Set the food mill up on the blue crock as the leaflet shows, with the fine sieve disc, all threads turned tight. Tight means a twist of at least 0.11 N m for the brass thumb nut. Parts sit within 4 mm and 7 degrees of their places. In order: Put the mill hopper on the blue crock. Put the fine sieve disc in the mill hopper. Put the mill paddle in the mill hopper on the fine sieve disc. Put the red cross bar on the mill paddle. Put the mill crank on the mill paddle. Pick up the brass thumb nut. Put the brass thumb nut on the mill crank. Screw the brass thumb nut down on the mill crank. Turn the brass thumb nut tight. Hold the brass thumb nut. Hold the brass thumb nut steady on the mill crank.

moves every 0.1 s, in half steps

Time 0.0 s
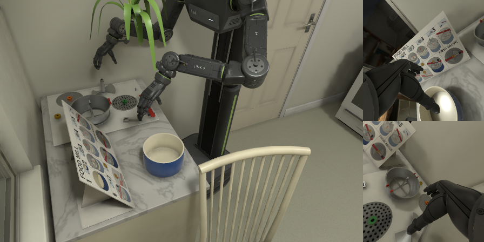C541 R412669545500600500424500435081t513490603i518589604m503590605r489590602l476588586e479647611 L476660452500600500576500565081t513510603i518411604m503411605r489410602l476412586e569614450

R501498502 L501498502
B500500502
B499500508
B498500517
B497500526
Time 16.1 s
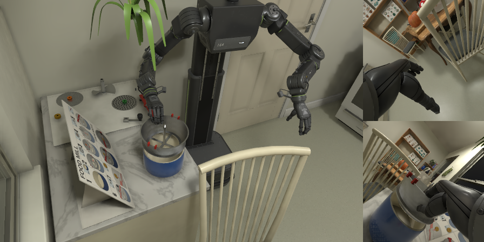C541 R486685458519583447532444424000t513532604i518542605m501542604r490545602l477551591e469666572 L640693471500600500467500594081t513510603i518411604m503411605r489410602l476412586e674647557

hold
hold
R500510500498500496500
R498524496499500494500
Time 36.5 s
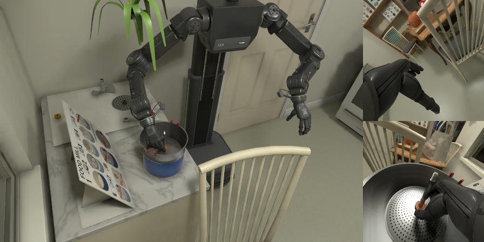C541 R491701436540591506519498402014t513520604i513556606m505538553r491536547l482535542e455654529 L640693471500600500467500594081t513510603i518411604m503411605r489410602l476412586e674647557

Rt500493500i500508500m500499503r500499503l500499503
Rm500500505
Rm500500505r500499506l501498505
Rm500500505r500499504l500499503
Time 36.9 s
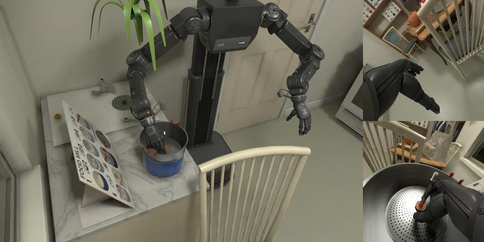C541 R491701436540591506519498402024t513514604i513564606m505537557r491535550l482534546e455654529 L640693471500600500467500594081t513510603i518411604m503411605r489410602l476412586e674647557

Rm500499504r500500502
R499490503m500499504r500500502l500500501e496488497 L501492502e499492498
R499476503l501500501e496474497 L501478502e499480498
R501460502t500501500e498460496 L501460502e499462498
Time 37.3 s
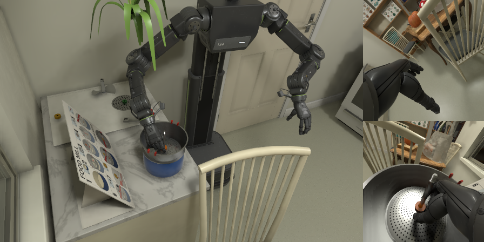C541 R491699436540591506519498402024t513513604i513564606m505536562r492534553l482533548e455652529 L640692471500600500467500594081t513510603i518411604m503411605r489410602l476412586e674646557

R502446504r500500502l500500501e499450498 L500444504e500450500
R502436504l500500501e499444498 L500436504e502444499
R499434503l500500502e497442499 L502436504e501444497
R499440503e499446498 L501442502e501446497
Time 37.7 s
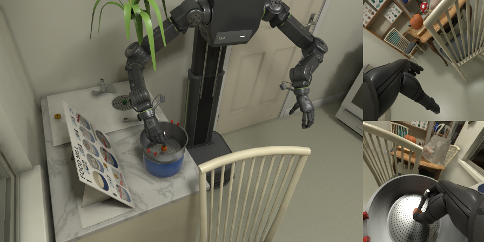C541 R491689436540591506519498402024t513514604i513564606m505536562r492534555l482533549e454643529 L640682471500600500467500594081t513510603i518411604m503411605r489410602l476412586e674637557

R501446502e501448497 L501446502e499448498
R501448502e502450499 L501448502e499448498
R501446502e502448499 L501448502e499448498
R502446504e502448499 L501448502e499448498
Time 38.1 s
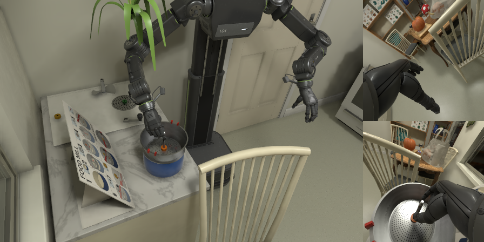C541 R491680436540591506519498402024t513514604i513564606m505536562r492534555l482533550e454634529 L640673471500600500467500594081t513510603i518411604m503411605r489410602l476412586e674628557

R502444504e502448499 L501446502e499448498
R502448504e502448499 L499446503e499448498
R501454502e504452498 L500454504e497450499
R501468502e505462497 L502468504e498462501
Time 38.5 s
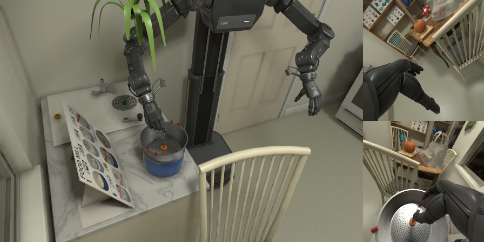C541 R491672436540591506519498402024t513514604i513564606m505536562r492534555l482533550e454625529 L640664471500600500467500594081t513510603i518411604m503411605r489410602l476412586e674619557

hold
L501496502
hold
hold
hold
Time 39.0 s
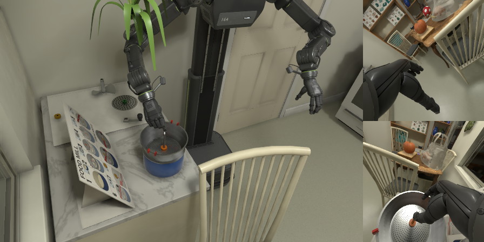C541 R491670436540591506519498402024t513514604i513564606m505536562r492534555l482533550e455622529 L640662471500600500467500594081t513510603i518411604m503411605r489410602l476412586e674616557

Rt499500500
Rt499498501i500504500m500500503
Rt499491501i502511501m499502516
Rt500482501i504519500m498519535
Rt500479499i505519499m499540539
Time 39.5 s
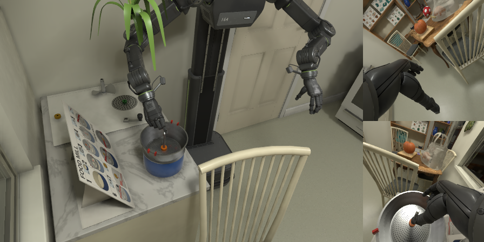C541 R491670436540591506519498402047t512502606i515579607m504543588r492534555l482533550e455622529 L640662471500600500467500594081t513510603i518411604m503411605r489410602l476412586e674616557

Rt501484497i505512498m501550526
Rt500491498i504507498m502536510
Rt500496499m501519500
Rm500507499
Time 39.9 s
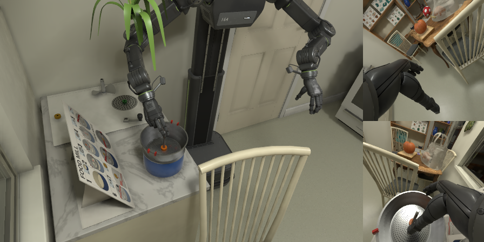C541 R491670436540591506519498402081t512489603i520588604m505588606r492534555l482533550e455622529 L640662471500600500467500594081t513510603i518411604m503411605r489410602l476412586e674616557

Ri500501500
R497498506501502502500t500502501i500495501m500498500
R479502532502514504500t500507501i500488501m500491500
R454506563505530504500t500512501i500486501m500487500
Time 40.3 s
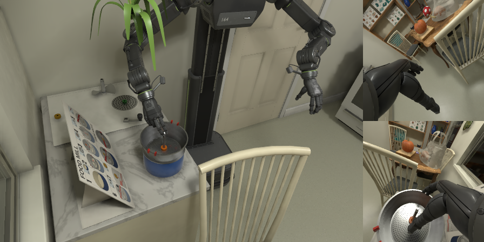C541 R489670438539592505515500401077t512492604i520580606m505584605r492534555l482533550e454622531 L640663471500600500467500594081t513510603i518411604m503411605r489410602l476412586e674616557

R438508588507540505500t500512501i500488500m500488500
R432510598508546507500i500489500m500488500
R432514598508546507500i500489500m500488500
R431516596508546507500t500503498i500495500m500489500
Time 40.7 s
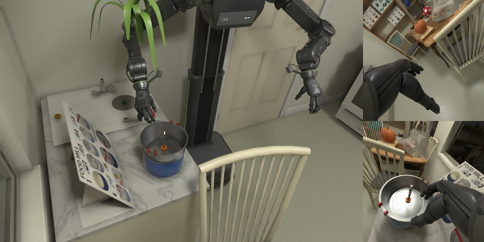C541 R478672454537593499488504401051t513504605i520567606m505569605r492534555l482533550e450621549 L640662471500600500467500594081t513510603i518411604m503411605r489410602l476412586e674616558

R431518596510546506500t500507499i500495500m500495500
R430518594510548506500t500510500i500498500m500497500
R429518597511548508500t500502500i500497500m500498500
R429516597509548509500t500506500i500495499m500495499r500500499l501500499
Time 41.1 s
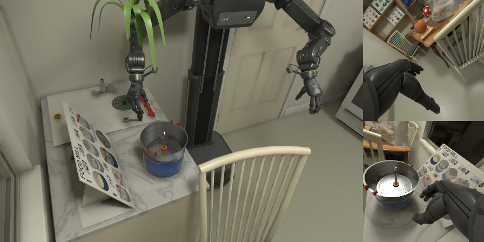C541 R466675470533594495461508408040t513511605i520563606m505564605r492534555l482533550e454623567 L640662471500600500467500594081t513510603i518411604m503411605r489410602l476412586e674616557

R429516597509546509500t500503500i500499500m500499500r500499500l501500500
R431518596508546507500t500505500i500499500m500499500
R431518596510546506500t500502500i500502501m500502501r500500501
R431520596510548506500i500502500
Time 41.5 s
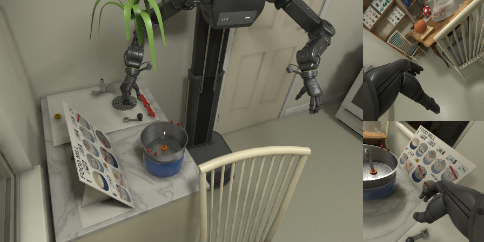C541 R454678486527596491437511423035t513515605i520563606m505563605r492534556l482533550e461624582 L640662471500600500467500594081t513510603i518411604m503411605r489410602l476412586e674616557

R431518596511548508500
R431518596509548509500e562516556
R431518596509548509500e570526546
R431520596508548507500e568524538
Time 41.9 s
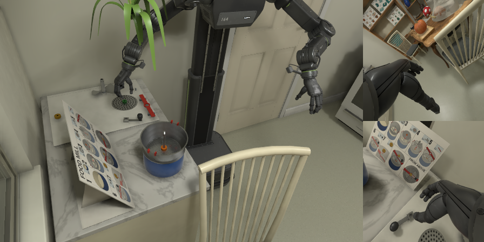C541 R441681502520597490418511444036t513515605i520564605m505563606r492534556l483533550e471626592 L640662471500600500467500594081t513510603i518411604m503411605r489410602l476412586e674616557

R431520596510548506500
R431520596510546506500
R431520596510546506500
R433520595511548508500
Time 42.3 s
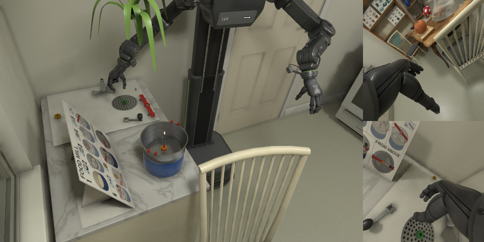C541 R429685519514598490405511469036t513515605i520564605m505563606r492534556l483533550e479627597 L640662471500600500467500594081t513510603i518411604m503411605r489410602l476412586e674616557

R430520594511548508500
R432520593509548509500
R432520593508548507500
R433520595508548507500e508508498
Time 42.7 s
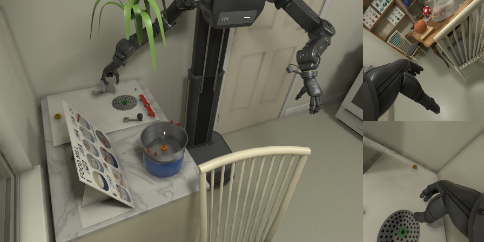C541 R417688535508599492400507498036t513515605i520564605m505563606r492534556l483533550e484629598 L640662471500600500467500594081t513510603i518411604m503411605r489410602l476412586e674616557

R432520593510548506500
R430520594510548506500
R429520592510548506500
R431520591511546508500
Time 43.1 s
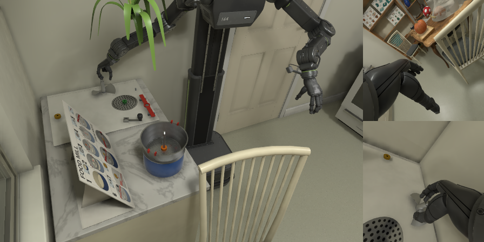C541 R405691551503600496403504526036t513515605i520564605m505563606r492534556l483533550e483630596 L640662471500600500467500594081t513510603i518411604m503411605r489410602l476412586e674616557

R435518587508540507500
R442516579507532505500
R461512555
R482508530503510501500
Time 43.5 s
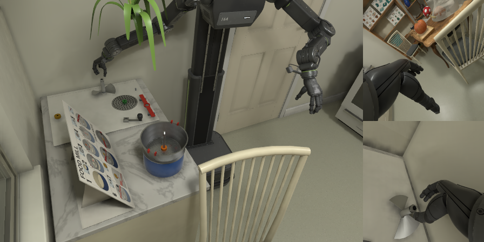C541 R396693563500600499409500542036t513515605i520564605m505563606r492534556l483533550e480631594 L640662471500600500467500594081t513510603i518411604m503411605r489410602l476412586e674616557

hold
hold
hold
hold
hold
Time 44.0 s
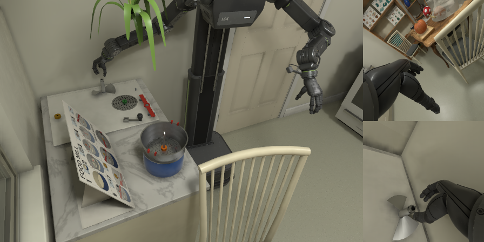C541 R396694564500600500410500543036t513515605i520564605m505563606r492534556l483533550e480631593 L640662471500600500467500594081t513510603i518411604m503411605r489410602l476412586e674616557

R500502500
hold
R500502500
hold
hold
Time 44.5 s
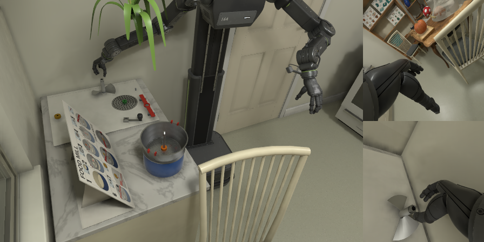C541 R396694564500600500410500543036t513515605i520564605m505563606r492534556l483533550e480631593 L640662471500600500467500594081t513510603i518411604m503411605r489410602l476412586e674616557

hold
R501518497
R501536497
R502546495
R501542497t500503500i500497500m500496500e496510484
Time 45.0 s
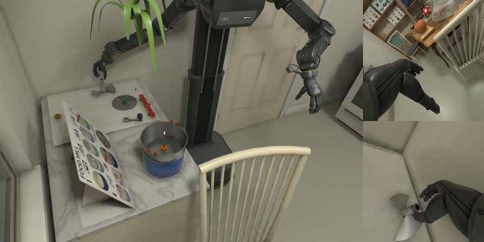C541 R396699563500600500410500543036t513515605i520564605m505563606r492534556l483533550e480633591 L640662471500600500467500594081t513510603i518411604m503411605r489410602l476412586e674616557

R502538499501498502500t500505500i500495500m500494500
R501534502t500505500i500495500
R501524502t500505500i500495500m500494500
R501512502500502500500t500505500i500495500m500494500
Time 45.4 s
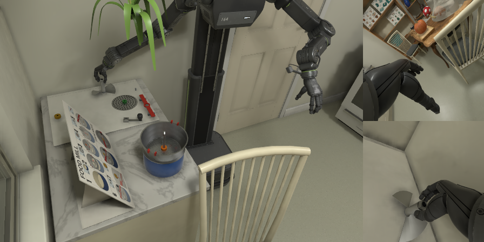C541 R396705563499600500409499542026t513520605i520559605m505557606r492534556l483533550e479634588 L640662471500600500467500594081t513510603i518411604m503411605r489410602l476412586e674616557

Rt500505500i500495500m500494500
Rt500505500i500495500m500494500
Rt500505500i500495500m500498500
Rt500499500i500495500m500499499
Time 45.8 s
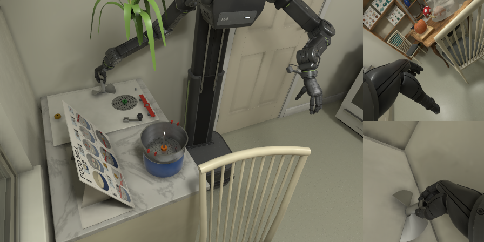C541 R396705563499600500410499543017t513523605i520553605m505553607r492534556l483533550e479635588 L640662471500600500467500594081t513510603i518411604m503411605r489410602l476412586e674616557

Ri500495500
R500494500t500507498i499498499m500495498
R500462500t501517495i499496498m500492497r500500498l500500498
R502426499500498500500t501518495i499496498
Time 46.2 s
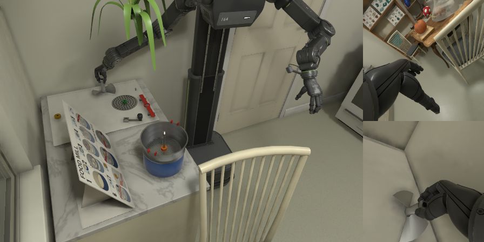C541 R396704563500600500410500543015t513524605i520550605m505552606r492534556l482533550e479634589 L640662471500600500467500594081t513510603i518411604m503411605r489410602l476412586e674616557

R510402490500492500500t501518495i499494498m500491497r500500497
R523398476500486500500t501518494i499492497m500490496l501500498
R543418450500474500500t501520493i498491497m499488495r500500498e511474537
R560442425499464498500t502522492i498490496m499487494r500500498l501500498e512480530
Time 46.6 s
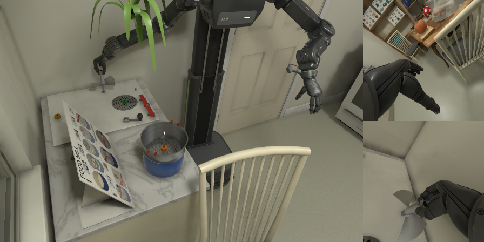C541 R399688559499600500407499536013t513526605i520550605m506553606r492534553l483533547e481630596 L640662471500600500467500594081t513510603i518411604m503411605r489410602l476412586e674616557

R572462409499456498500t502523491i498490496m499486494r500500498l500500498
R575468403499452498500r500500498l500500498
R577470402499452498500m499487494r500500498l500500498
R578470404499452498500
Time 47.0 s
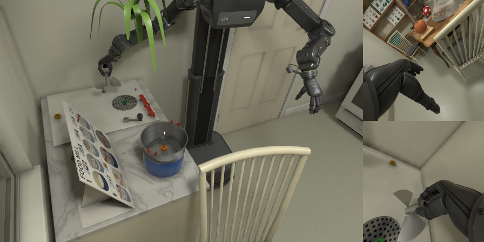C541 R411682542499600500401499511013t513526605i520550605m505552606r492534550l482533545e483628598 L640662471500600500467500594081t513510603i518411604m503411605r489410602l476412586e674616557

R578470404499452498500r500500498l500501498e489492501
R576470405499452498500e482492496
R575470403499452498500e475492491
R575470403499452498500
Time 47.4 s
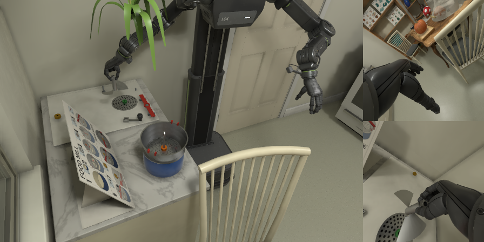C541 R424677526500600500401500483012t513526604i520550605m504552606r492534548l482534543e481627598 L640662471500600500467500594081t513510603i518411604m503411605r489410602l476412586e674616557

R577468402499452498500r500501499l500501499
R577468402501452497500
R578468404499452498500
R575470403499452498500e453498455
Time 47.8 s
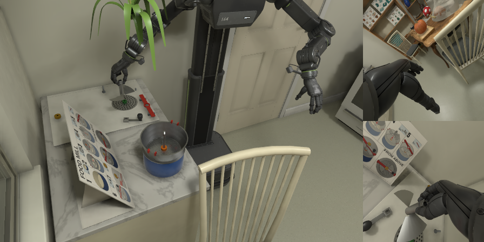C541 R437672509500600501410500456012t513526604i520550605m504552606r492534547l482535543e475628593 L640662471500600500467500594081t513510603i518411604m503411605r489410602l476412586e674616557

R576470405499452498500t501522492r499501500e449498448
R575468403500452500500e446498438
R577468402499452498500e449500430
R575468403499452498500
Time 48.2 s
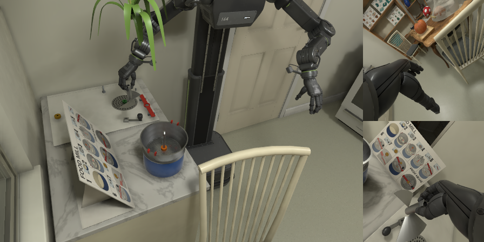C541 R449667492499600501425500433012t513526605i520550605m504552606r491535547l482535543e466628583 L640662471500600500467500594081t513510603i518411604m503411605r489410602l476412586e674616557

R576468405499452498500e448494415
R576468405499450498500e434472406
R576466405500450500500e422448397
R576468405499452498500e424436388
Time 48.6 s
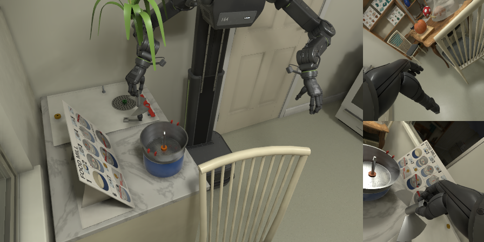C541 R462662475500600501447501415012t513526605i520550605m504552606r491535547l482535543e456624568 L640662471500600500467500594081t513510603i518411604m503411605r489410602l476412586e674616557

R576468405499452498500e442444384
R578468404499452498500t500523491r500501499
R578470404499452498500
R577474402499452498500
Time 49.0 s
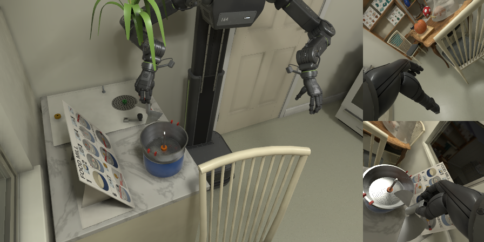C541 R475657458499600502473502404012t513526605i520550605m504552606r491536547l482535543e447616548 L640662471500600500467500594081t513510603i518411604m503411605r489410602l476412586e674616557

R577482402499452498500
R574490406499454498500
R564504416499460498500
R552514431499468498500
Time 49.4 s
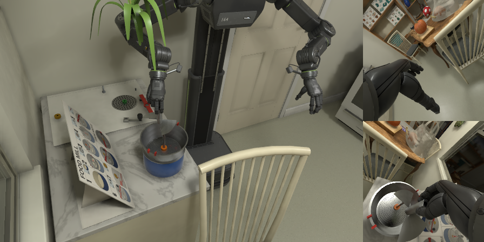C541 R488656441499600503500503400012t513526605i520550605m504552606r491536547l482535542e447609528 L640662471500600500467500594081t513510603i518411604m503411605r489410602l476412586e674616557

R532514458497478499500
R517506482
hold
hold
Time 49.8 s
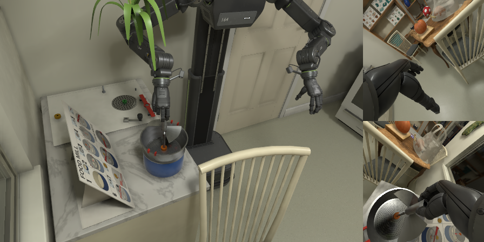C541 R491658436499600502509502400012t513526605i520550605m504552606r491536547l482535542e449609523 L640662471500600500467500594081t513510603i518411604m503411605r489410602l476412586e674616557

hold
hold
hold
hold
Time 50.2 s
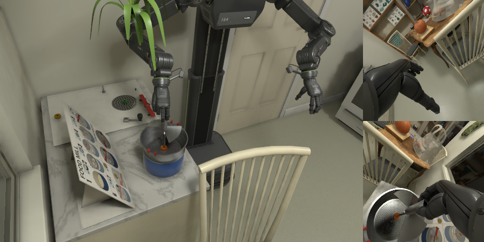C541 R492658436499600502509502400012t513526605i520550605m504552606r491536547l482535542e449610523 L640662471500600500467500594081t513510603i518411604m503411605r489410602l476412586e674616557

R500496504
hold
hold
hold
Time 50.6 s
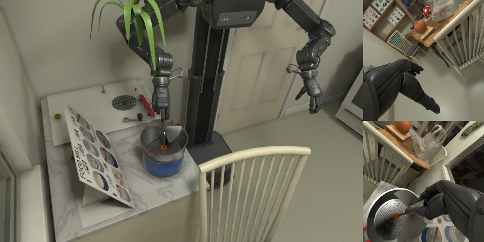C541 R491658436499600502509502400012t513526605i520550605m504552606r491536547l482535542e449609523 L640662471500600500467500594081t513510603i518411604m503411605r489410602l476412586e674616557

hold
R503504505496500502500
R505512509494500506500
R505522509494500506500
R504526507
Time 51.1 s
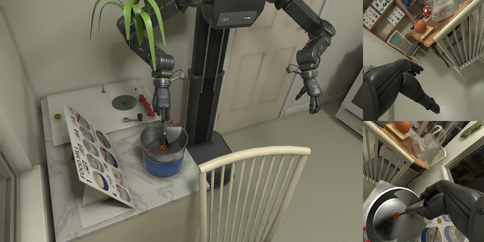C541 R492660436497600499509500400012t513526605i520550605m504552606r491536547l482535542e450611524 L640662471500600500467500594081t513510603i518411604m503411605r489410602l476412586e674616557

R502528504
R502534504
R499550503
R500568504
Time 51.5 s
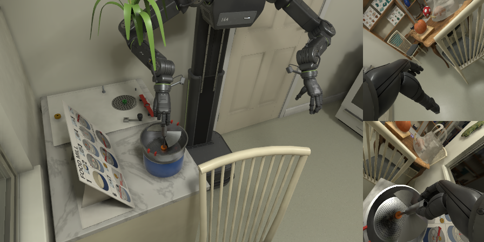C541 R492667436497600499509499400012t513526605i520550605m504552606r491536547l482535542e451615524 L640662471500600500467500594081t513510603i518411604m503411605r489410602l476412586e674616557

R499580503
R502580504
R502568504
R500550504
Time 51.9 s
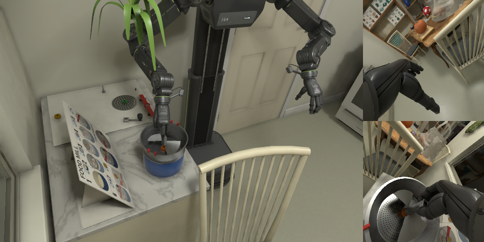C541 R492680436497600499509499400012t513526605i520550605m504552606r491536547l482535542e456622526 L640662471500600500467500594081t513510603i518411604m503411605r489410602l476412586e674616557

R499528503
hold
hold
hold
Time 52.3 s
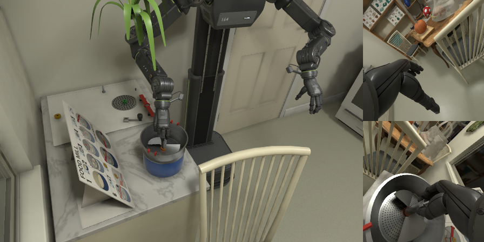C541 R492684437497600499509499400012t512526605i520550605m504552606r491536547l482535542e457624526 L640662471500600500467500594081t513510603i518411604m503411605r489410602l476412586e674616557

Rt500512497i499495499m500493497
R501500502500498500500t501500500i500499500m500499500
Rt500499500i500501500m500501500
Rt500499500i500502500m500502500
